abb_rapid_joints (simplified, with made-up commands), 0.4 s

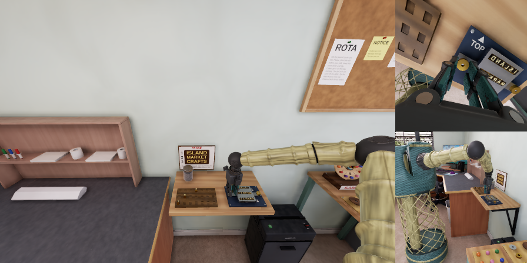R joints 118 62 43 114 -86 -66 -133, 648 -383 63, -1 0 -100, -2 -100 0, 24. Torso joints 716. Base. Camera 139 -25 728, 88 -24 -41, -26 -96 0
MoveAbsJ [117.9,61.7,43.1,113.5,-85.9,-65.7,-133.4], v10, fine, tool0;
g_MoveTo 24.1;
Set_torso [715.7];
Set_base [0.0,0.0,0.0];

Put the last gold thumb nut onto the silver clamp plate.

MoveAbsJ [117.4,61.4,42.8,113.3,-86.2,-64.9,-133.2], v20, fine, tool0;
g_MoveTo 0.4;
Set_base [0.1,0.0,0.0];
